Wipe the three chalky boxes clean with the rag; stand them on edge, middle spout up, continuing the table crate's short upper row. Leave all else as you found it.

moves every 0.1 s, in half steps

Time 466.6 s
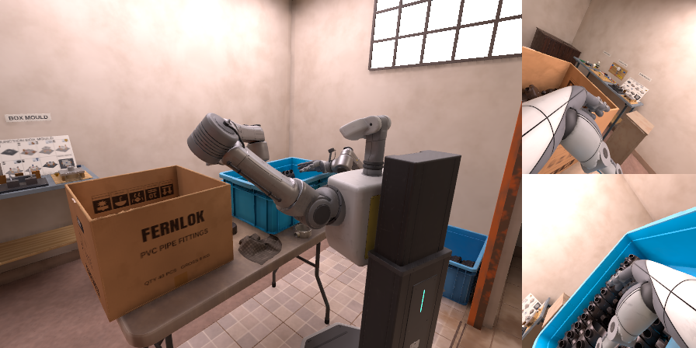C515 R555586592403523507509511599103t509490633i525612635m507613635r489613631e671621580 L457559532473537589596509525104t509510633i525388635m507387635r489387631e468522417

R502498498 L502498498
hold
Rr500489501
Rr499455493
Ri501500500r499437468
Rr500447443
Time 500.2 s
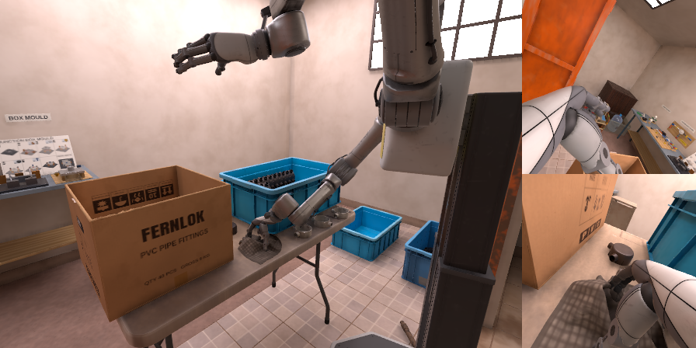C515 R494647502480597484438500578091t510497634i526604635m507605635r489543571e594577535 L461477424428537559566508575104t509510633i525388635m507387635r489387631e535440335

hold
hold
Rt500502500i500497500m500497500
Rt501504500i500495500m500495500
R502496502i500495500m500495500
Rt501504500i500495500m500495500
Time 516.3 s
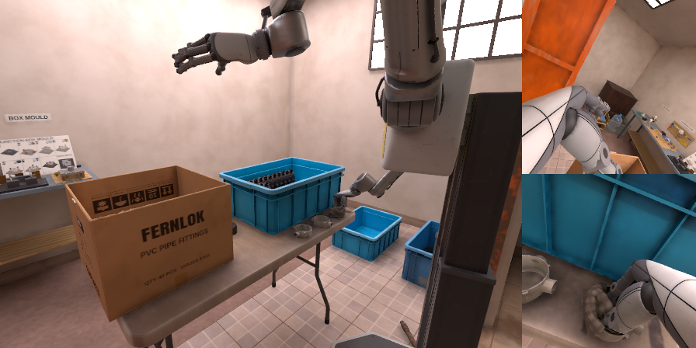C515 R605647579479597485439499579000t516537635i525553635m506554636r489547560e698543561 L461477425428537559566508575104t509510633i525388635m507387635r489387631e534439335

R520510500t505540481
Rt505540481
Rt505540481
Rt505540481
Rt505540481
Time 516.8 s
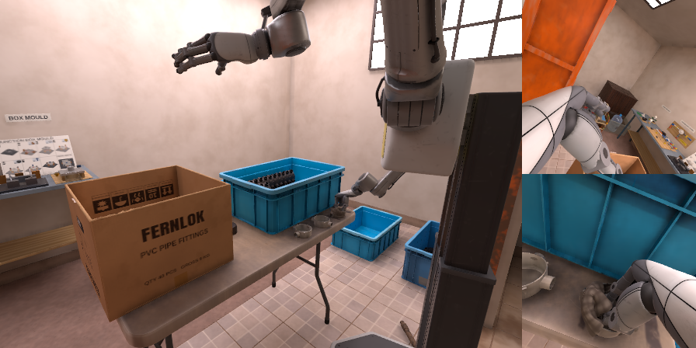C515 R607647580479597485439499579000t516537635i525553635m506554636r489547560e699543560 L461477424428537559566508575104t509510633i525388635m507387635r489387631e534439335

R508512508t505540481
R511514520t505540481
R491514504t505540481
R467514479t505540481
R495510466t505540481
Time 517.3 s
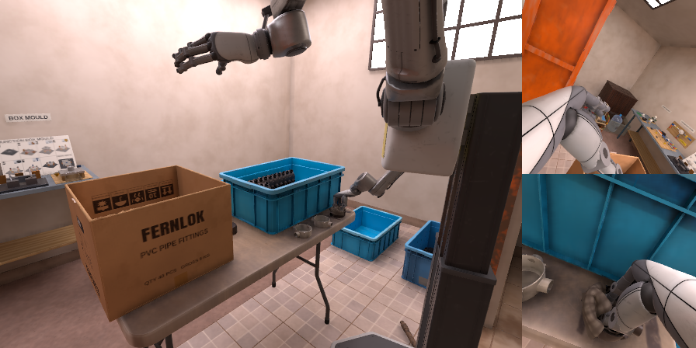C515 R604647580479597485439499579000t516537635i525553635m506553636r489547560e697544561 L462476424428537559566508575104t509510633i525388635m507387635r489387631e534439335

R547508469t505540481
R548512506t505540481
R514516546t505540481
R473518528t505540481
R451516484t505540481
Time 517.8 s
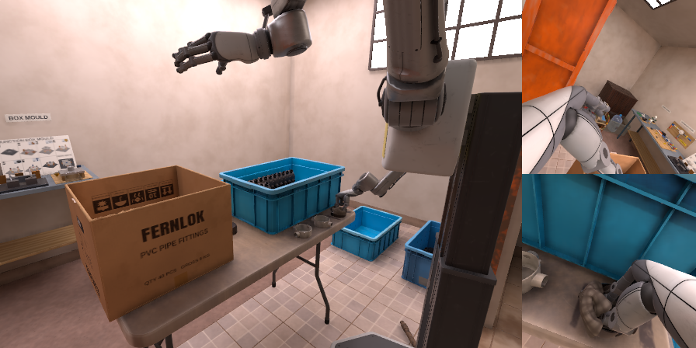C515 R608647582479597485439499579000t516537635i525553635m506553636r489547560e699544560 L462476423428537559566508575104t509510633i525388635m507387635r489387631e534439335

R489512461t505540481
R545508463t505540481
R550512503t505540481
R513516548t505540481
R474518530t505540481
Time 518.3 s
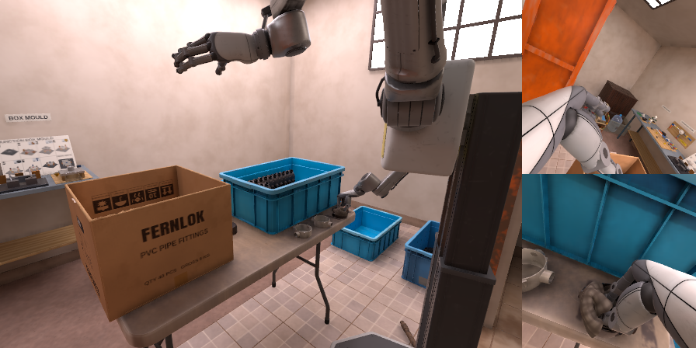C515 R610647581479597485439499579000t516537635i525553635m506553636r489547560e701544558 L462476423428537559566508575104t509510633i525388635m507387635r489387631e534439335

R451516484t505540481
R489512461t505540481
R546510465t505540481
R548512504t505540481
R514516546t505540481
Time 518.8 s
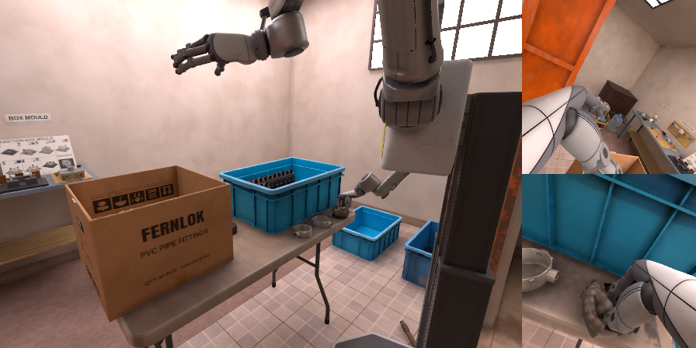C515 R610647578479597485439500579000t516537635i525553635m506554636r489547560e703544556 L461477424428537559566508575104t509510633i525388635m507387635r489387631e534439335

R474518530t505540481
R451516482t505540481
R487512460t505540481
R544510466t505540481
R548512504t505540481
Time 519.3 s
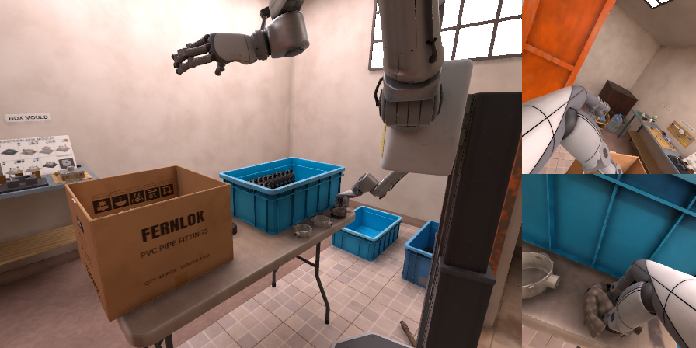C515 R609647577479597485439499579000t516537635i525553635m506554636r489547560e702545556 L461477425428538559566508575104t509510633i525388635m507387635r489387631e534439335

R515518548t505540481
R480520531t505540481
R462518486t505540481
R480512476t505540481
R510510490t505540481
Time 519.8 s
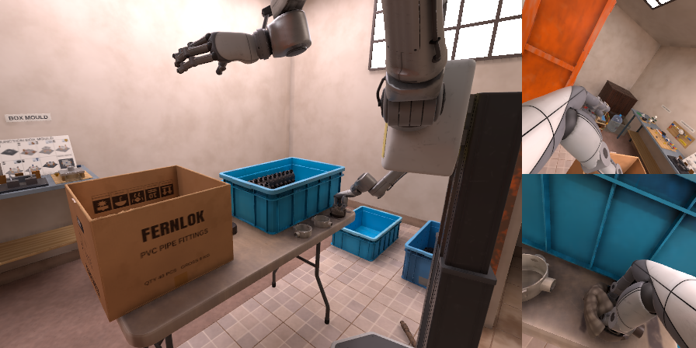C515 R606647580479597485439499579000t516537635i525553635m506554636r489547560e700545558 L461477424428537559566508575104t509510633i525388635m507387635r489387631e534439335

R522510497t505540481
Rt505540481
Rt505540481
Rt505540481
Rt505540481
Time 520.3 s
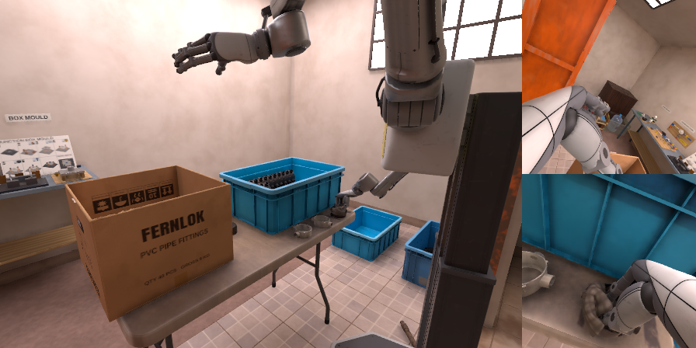C515 R608647580479597485439499579000t516537635i525553635m506554636r489547560e701545557 L461477424428537559566508575104t509510633i525388635m507387635r489387631e534439335

R502496500t505540481
R504484499t505540481
R503468497t505540481
R503442497t504532487i495485493m499484491
R501420496t503524492i497489496m499488494r500500499
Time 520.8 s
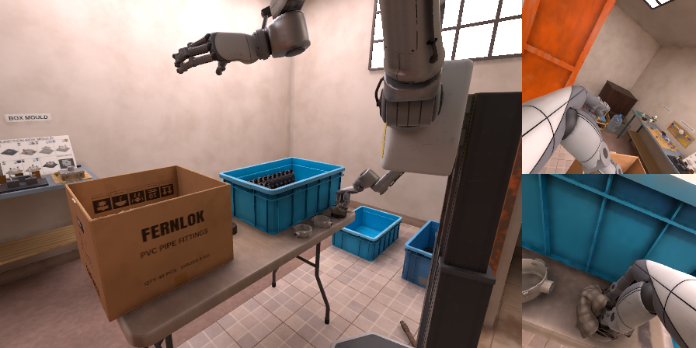C515 R609640580479597485439500579000t516537635i526552635m506554636r489547560e703538560 L462476425428537559566509575104t509510633i525388635m507387635r489387631e534440335

R500410498t503522493i497491496m500489494e505414540
R495410497500496500500t503525491i495491496m500488493e497410542
R486428491500480500500t504529489i495489495m499486492
R476450485500468500500t504533487i494487494m496484491r500500501
R474474483498466500500t504535485i493486493m498482490
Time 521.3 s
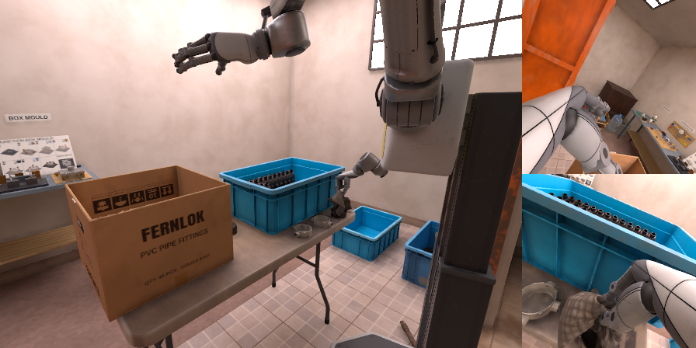C515 R606620578482597483430499571000t516537635i528552635m505554636r489547560e702518569 L461477425428537559566509575104t509510633i525388635m507387635r489387631e534440335

R479492488498472500500t505538483i492484493m500482489
R490500494498484500500t505536485i492486494m498482490
Rt504532487i493488495m499484491
R502498498t503525491i495491496m499488493r500500499
Rt503522493i496492497m499489495
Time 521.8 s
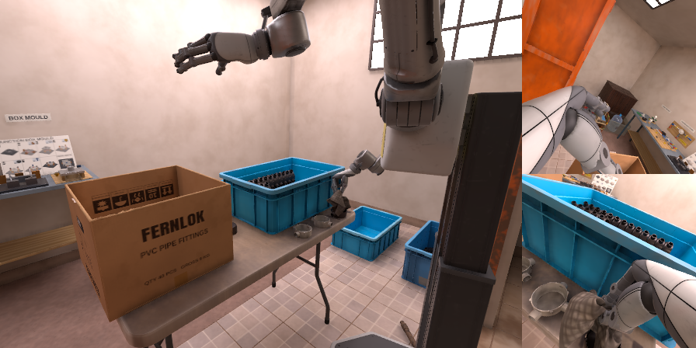C515 R603619576484596479421500561000t516537635i527552635m507554637r489547560e699516572 L461477425428537559566509575104t509510633i525388635m507387635r489387631e534440335

Rt503522493
Rt503523492m497489494
R499500496t503523493
R499500496t503523493r500500501
Rt503523492
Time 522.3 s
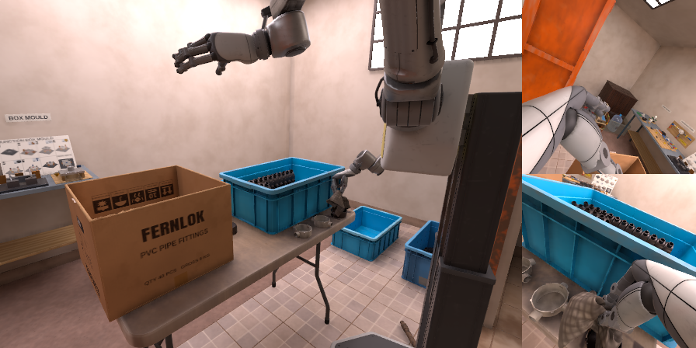C515 R602619576484596479421500561000t516536636i526552635m507554637r489547560e699517572 L461477425428537559566509575104t509510633i525388635m507387635r489387631e534440335

Rt503523492
Rt503523492
Rt503523492
Rt503523492
Rt503523492
Rt503523492
Rt503523492
Rt503523492
R497498495t503523492
R484500483t503523492
R469500470t503523492
R451500455t503523492
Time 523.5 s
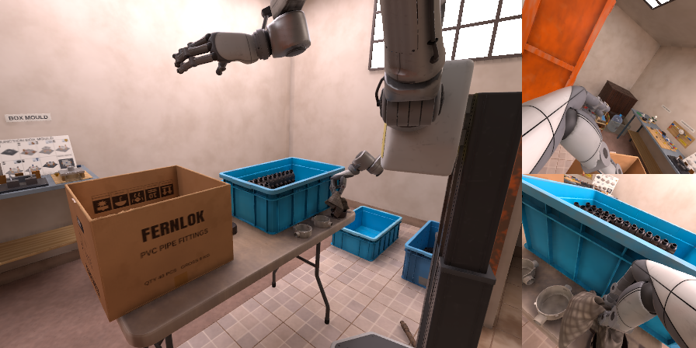C515 R599619573484596479421500561000t516537636i526552635m507554637r489547560e697519573 L462477425428537559566509575104t509510633i525388635m507387635r489387631e534440335

R439502444502500500500t503523492
R433502437t503523492e450554515
R433504437t503526491i496490496m498487493e446556514
R436516442t504530489i496488495m498486492e447570503
R446532450t504533487i495486494m497484491
